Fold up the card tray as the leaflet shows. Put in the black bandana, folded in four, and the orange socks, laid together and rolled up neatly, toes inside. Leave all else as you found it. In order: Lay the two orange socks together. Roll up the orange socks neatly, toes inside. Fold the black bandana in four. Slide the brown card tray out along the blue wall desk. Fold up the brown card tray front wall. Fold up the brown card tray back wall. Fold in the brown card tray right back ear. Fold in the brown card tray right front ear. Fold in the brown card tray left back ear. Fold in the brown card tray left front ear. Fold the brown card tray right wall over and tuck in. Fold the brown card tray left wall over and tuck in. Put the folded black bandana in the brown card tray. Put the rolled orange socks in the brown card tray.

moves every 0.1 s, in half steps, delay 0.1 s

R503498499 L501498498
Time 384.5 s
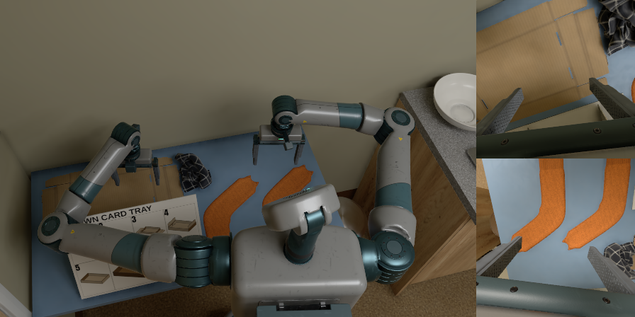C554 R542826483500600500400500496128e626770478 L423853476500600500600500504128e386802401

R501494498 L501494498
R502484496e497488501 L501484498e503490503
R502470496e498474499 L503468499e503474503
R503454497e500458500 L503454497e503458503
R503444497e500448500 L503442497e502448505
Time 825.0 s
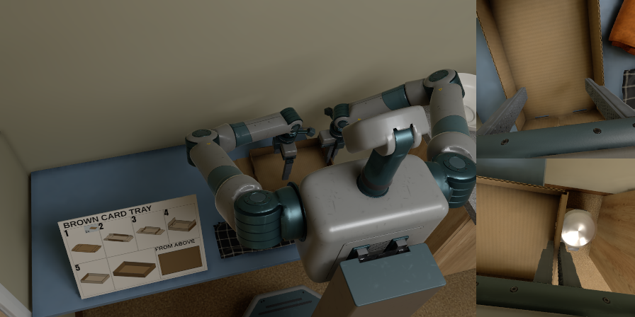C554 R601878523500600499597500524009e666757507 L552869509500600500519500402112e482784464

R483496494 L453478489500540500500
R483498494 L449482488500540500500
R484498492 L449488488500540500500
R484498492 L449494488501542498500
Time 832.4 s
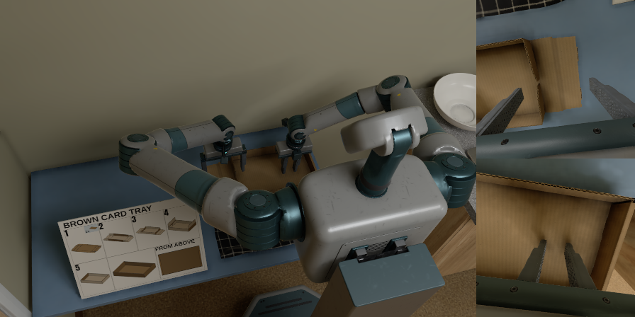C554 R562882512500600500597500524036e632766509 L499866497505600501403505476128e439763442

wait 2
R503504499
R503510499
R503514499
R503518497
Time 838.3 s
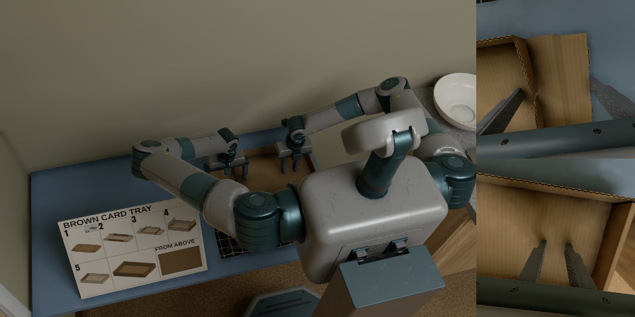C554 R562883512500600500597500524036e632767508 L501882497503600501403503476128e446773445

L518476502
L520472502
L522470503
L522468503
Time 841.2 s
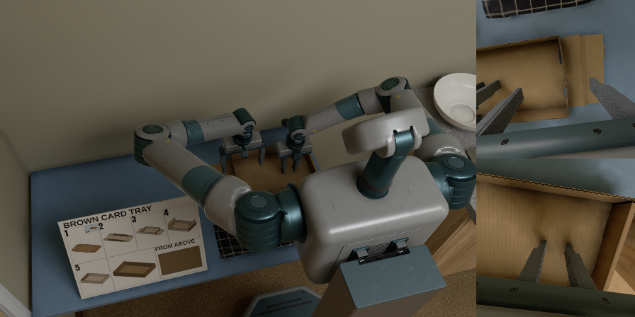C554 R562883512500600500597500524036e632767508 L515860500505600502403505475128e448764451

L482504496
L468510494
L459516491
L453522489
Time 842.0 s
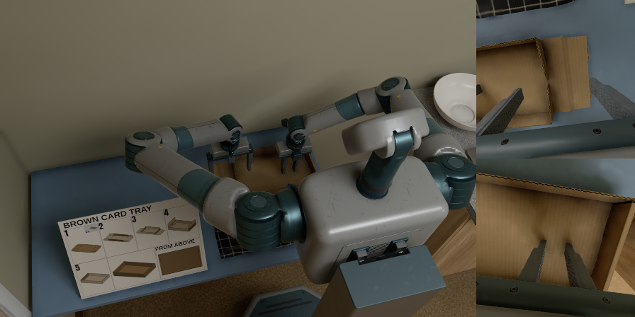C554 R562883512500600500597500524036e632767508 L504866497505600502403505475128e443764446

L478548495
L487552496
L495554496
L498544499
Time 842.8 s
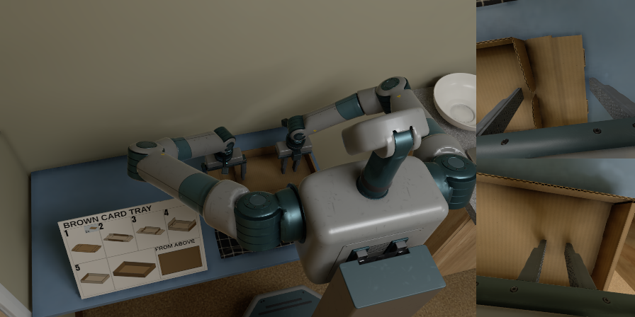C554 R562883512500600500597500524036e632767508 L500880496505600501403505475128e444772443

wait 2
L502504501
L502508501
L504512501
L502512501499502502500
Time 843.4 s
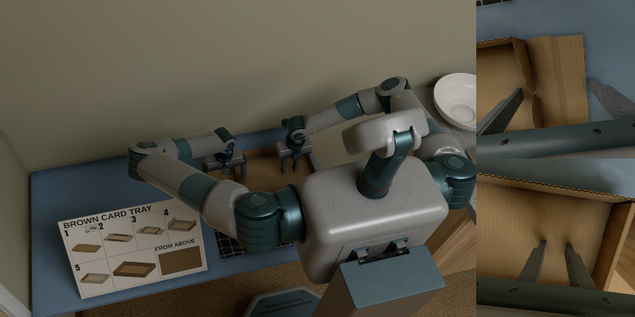C554 R562883512500600500597500524036e632767508 L500881496505600502403505475128e444772443

L502508501
hold
hold
hold
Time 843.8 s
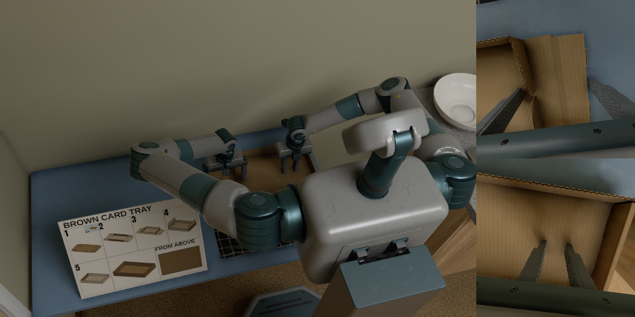C554 R562883512500600500597500524036e632767508 L500883497504600501403504476128e445773444

L504500501
L508500503
L510500501
L512500502
L512500502
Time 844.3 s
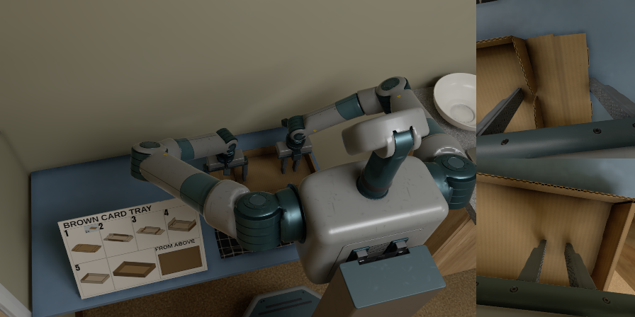C554 R562883512500600500597500524036e632767508 L501883497504600501403504476128e446773444

L512500502
L514498502
hold
hold
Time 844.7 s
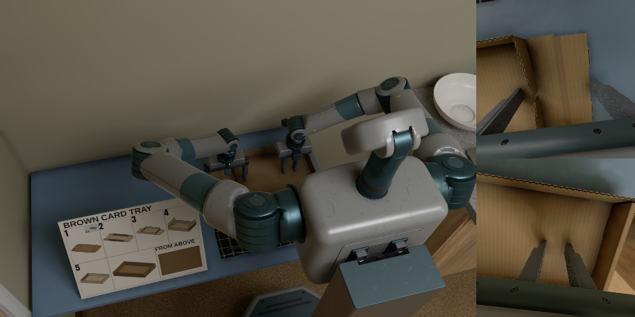C554 R562883512500600500597500524036e632767508 L501883497503600501403503476128e446773445

L512496502
L512492502
L514484502499500496500
L516476503500500494500
L518470504
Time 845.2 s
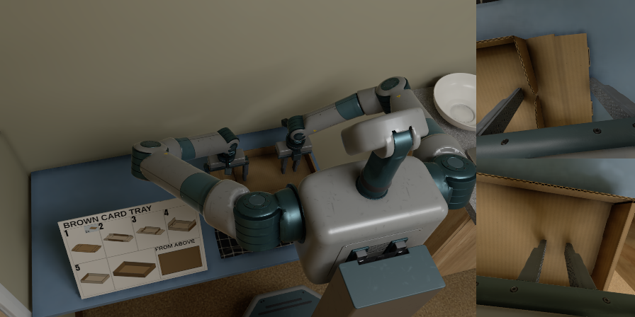C554 R562883512500600500597500524036e632767508 L501881497503600501403503476128e446772445

L520468504503500492500
L522464505503500491500
L523462506504500489500
L525462506502500486500
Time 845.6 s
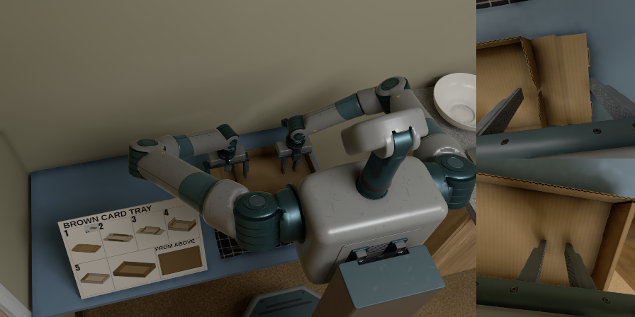C554 R562883512500600500597500524036e632767508 L502876497505600501403505476128e444770444

L526462504502500486500
L528464505502500486500
L528464505504502487500
L528466505504502487500
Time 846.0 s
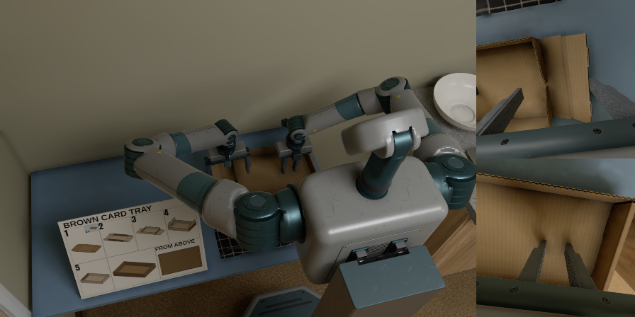C554 R562883512500600500597500524036e632767508 L504870498510599502404510475128e442768443

R503526497 L530466506502500488500
L529468507502500488500e497486503
L532472506501500490500
L532474506503500491500
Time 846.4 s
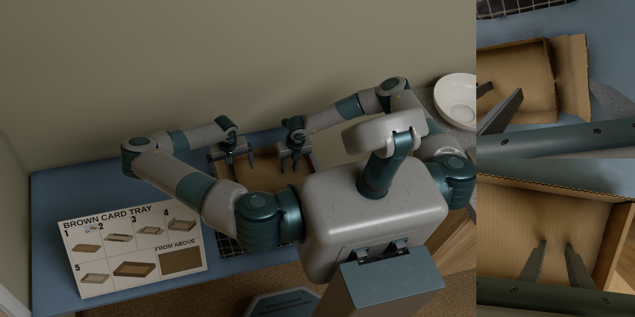C554 R562883512500600500597500524036e632767508 L508864499515599504404515476128e441766442

L532476506503500492500
L531478508
L529482507
L522488505
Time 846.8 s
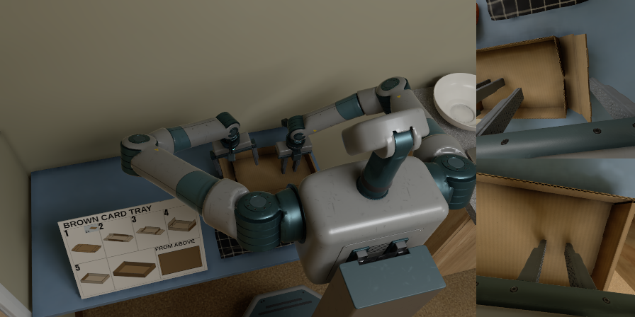C554 R562883512500600500597500524036e632767508 L512860499518598505405519476128e441764443

L513494504
hold
hold
hold
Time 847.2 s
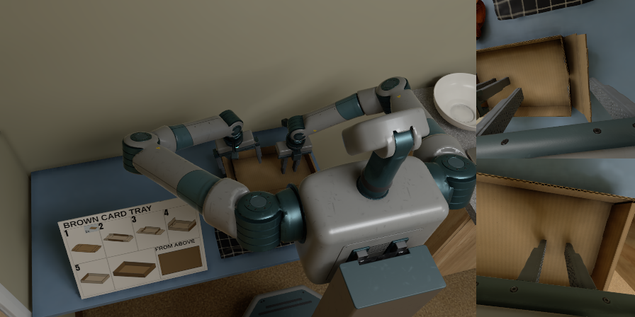C554 R562883512500600500597500524036e632767508 L515859500519598505405520476128e442764445

L511498504
L520496504499500502500
L527496507498500506500
L529496508497500509500
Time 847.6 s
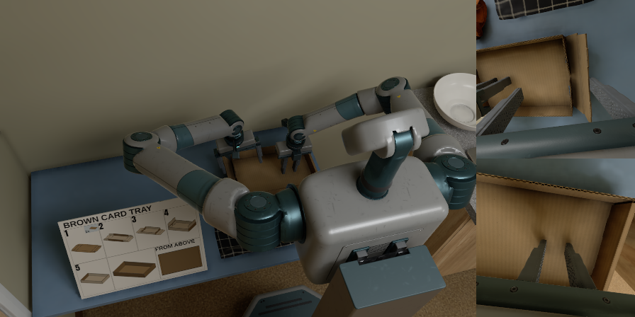C554 R562883512500600500597500524036e632767508 L516858500519598505405519476128e442764445

L531498508497500509500
L529498508499500510500
L522500505
L512500502
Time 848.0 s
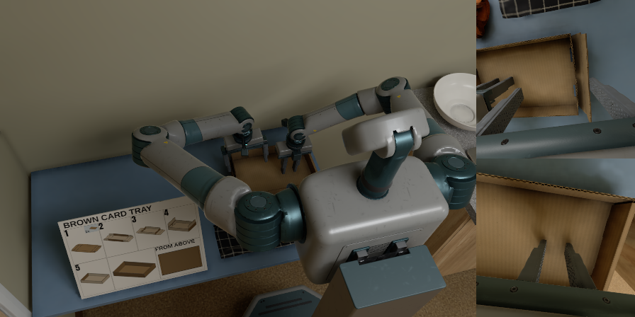C554 R562883512500600500597500524036e632767508 L520858502513599503404514476128e448764451

hold
hold
hold
L484504497499500497500
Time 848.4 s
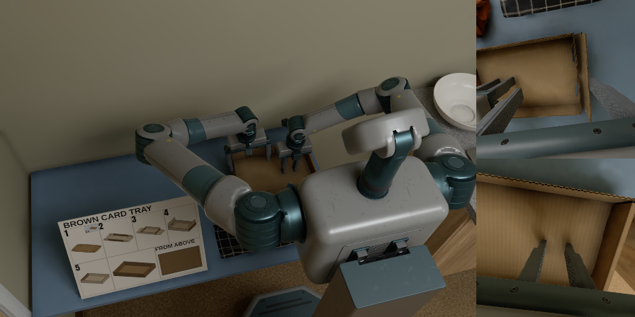C554 R562883512500600500597500524036e632767508 L522858502511599504404512476128e449764452

L465508491499500496500
L449512488501500492500
L444516486503500491500
L446520486504500489500
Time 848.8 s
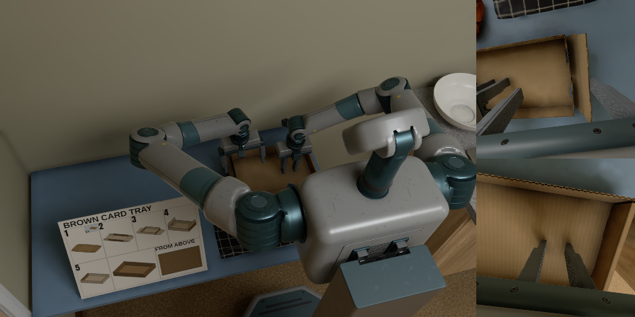C554 R562883512500600500597500524036e632767508 L516859500514599504404515476128e445764449

L451522488501500490500
L457522490501500490500
L460518493503500492500
L463512492502500494500
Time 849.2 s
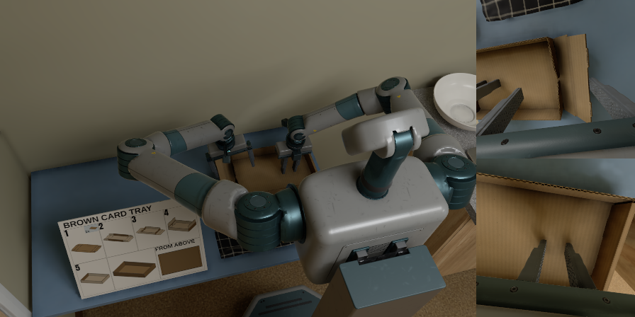C554 R562883512500600500597500525036e632767508 L507863498521598505405522476128e437765439

L466504493501500496500
L478500495501500496500
L488498498
hold
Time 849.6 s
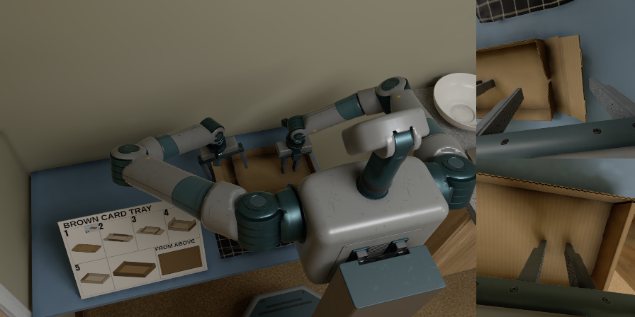C554 R562883512500600500597500525036e632767508 L502864497523597506406524477128e435765435

hold
L502500501
hold
hold
L502502501
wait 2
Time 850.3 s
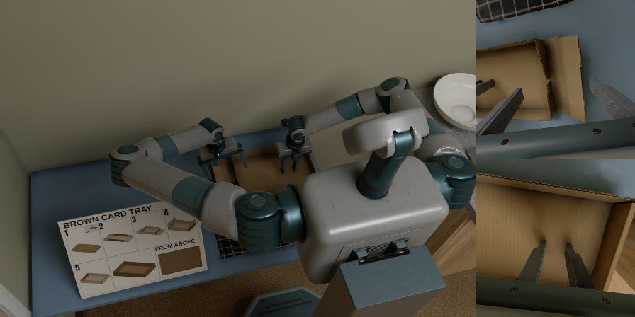C554 R562883512500600500597500525036e632767508 L502864497523597506406524477128e434765434

L502500501
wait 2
L494498498
L485496495
L473496493
L466496493e483486482
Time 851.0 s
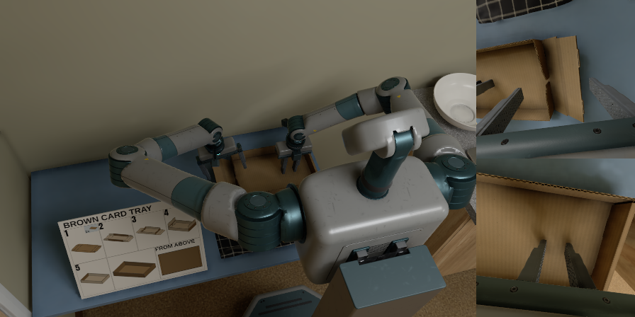C554 R562883512500600500597500525036e632767508 L501863496523597506406524477128e434765434

L472496495
hold
hold
hold
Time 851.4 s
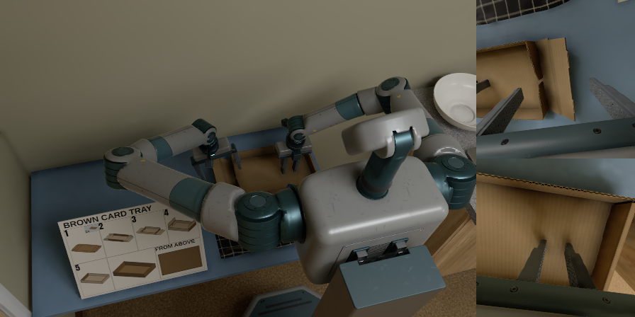C554 R562883512500600500597500525036e632767508 L496863496524597506406524477128e432763431

L482500496499500497460
L465500491499498497460
L449502488499498496460
L449504488502500494460
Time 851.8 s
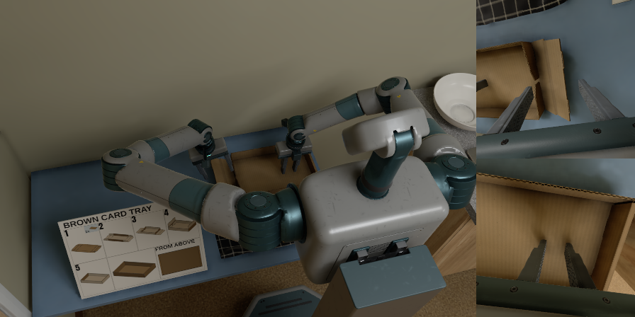C554 R562883512500600500597500525036e632767508 L493863495524597506406525476074e430763430

L447510487502500494473
L451516488502500494500
L461526491
L473534493501500496500
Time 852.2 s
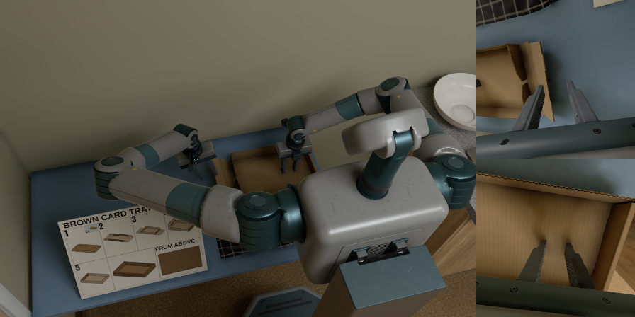C554 R562883512500600500597500525036e632767508 L484865492528596507407529476044e427762423

L488540498
L500542500501500498500
L509536503
L510528501
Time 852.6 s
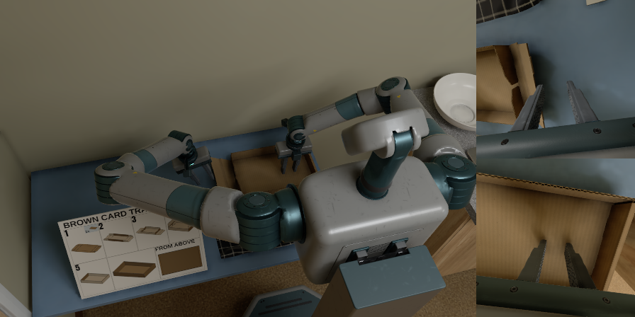C554 R562883512500600500597500525036e632767508 L481872492530595507408530477044e427766421

L508516501
hold
L504502501
hold
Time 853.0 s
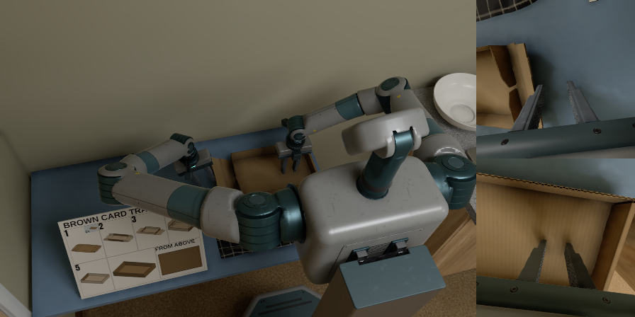C554 R562883512500600500597500525036e632767508 L482875492530595508408531476044e428768422

hold
L506500502e503496509
L509498503
L513494504499500502500
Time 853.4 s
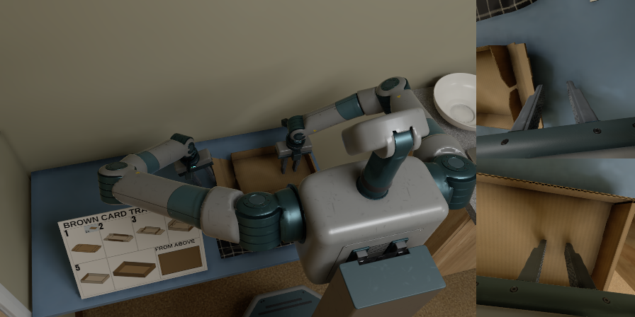C554 R562883512500600500597500525036e632767508 L483875492530595508408530476044e428768422

L515490505499500504500
L520484504499500504500
L520480504498500506500
L518478504497500508500
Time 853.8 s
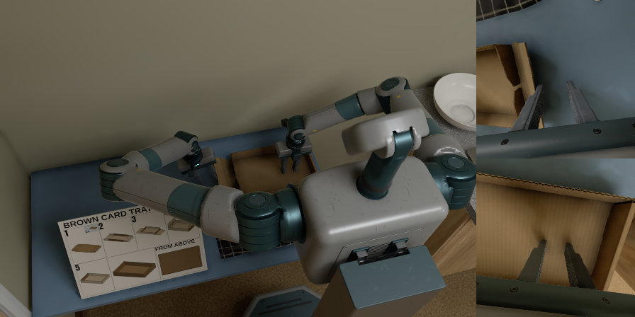C554 R562883512500600500597500525036e632767508 L485873493528596507407529476044e429767424

L519478506499500510500
L519478506499500510500
L521478507497500509500
L522480505497500509500
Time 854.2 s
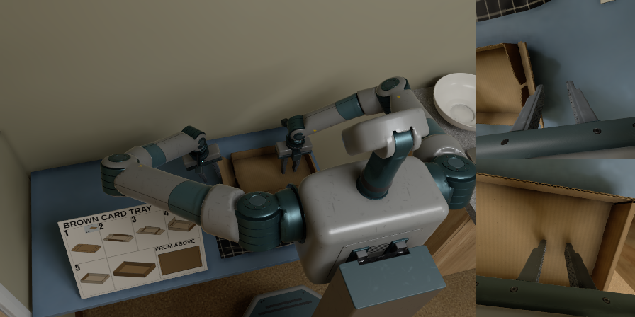C554 R562883512500600500597500525036e632767508 L488869493523597506406524476044e430765427

L522482505497500509500
L523484506497500509500
L523484506496500511500
L523486506496500511500
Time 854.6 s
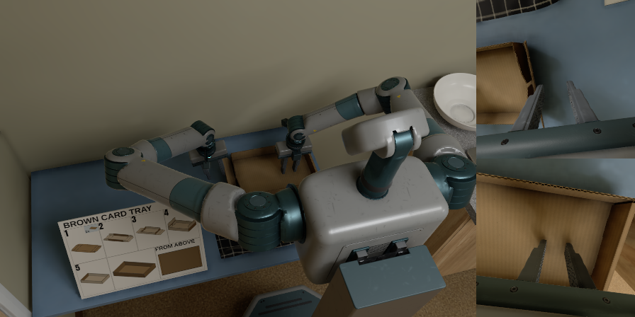C554 R562883512500600500597500525036e632767508 L492866494517598504405518476044e432763431

L525486506496500511500
L525486506496500511500
L525488506498500514500
L525488506498500514500
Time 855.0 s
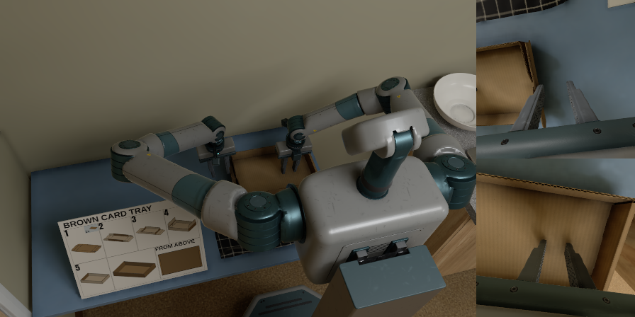C554 R562883512500600500597500525036e632767508 L496864495510599502404510475044e435763437

L527490507498500512500
L527492507496500511500
L527494507497500509500
L529496508497500508500
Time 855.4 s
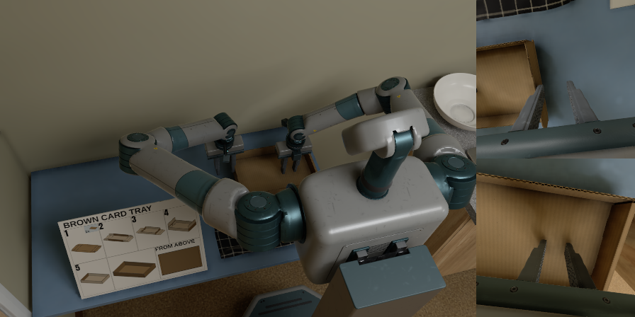C554 R562883512500600500597500525036e632767508 L500862496503600501403503475044e439762443

L529500508
L529504508
L529508508
L529514508e523506520
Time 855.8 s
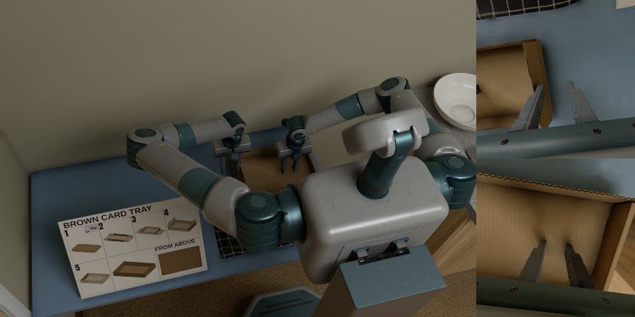C554 R562883512500600500597500525036e632767508 L505862498500600500403500475043e445763448

L527518507
L525522506
L522524505
L518526504
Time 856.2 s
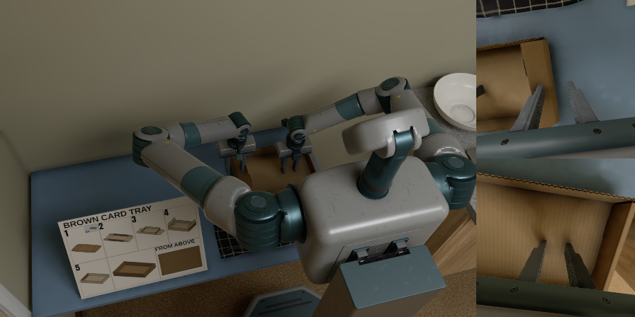C554 R562883512500600500597500525036e632767508 L509865499500600500403500475043e447764450

L514526502
L509524503
L506520502
hold
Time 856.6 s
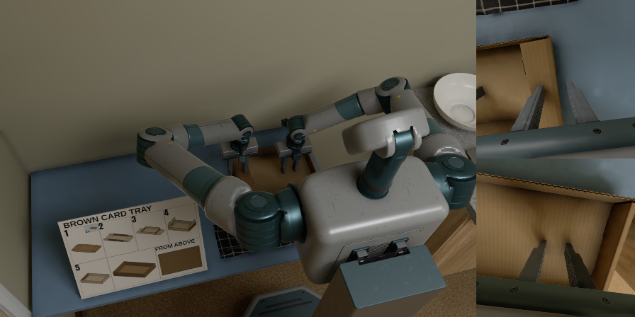C554 R562883512500600500597500525036e632767508 L511868499500600500403500475043e450767452

L502508501
hold
hold
hold
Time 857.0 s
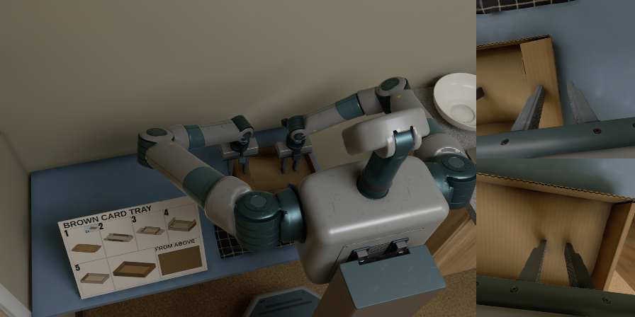C554 R562883512500600500597500525036e632767508 L511869499500600500403500475043e450767452

hold
L500506500
L500508500
L500514500
L500518500
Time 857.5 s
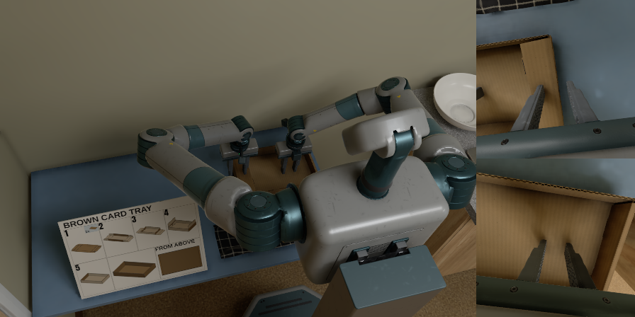C554 R562883512500600500597500525036e632767508 L511870499500600500403500475044e450768452

L498520499
L498522499
L498522499499500502500
L498522499
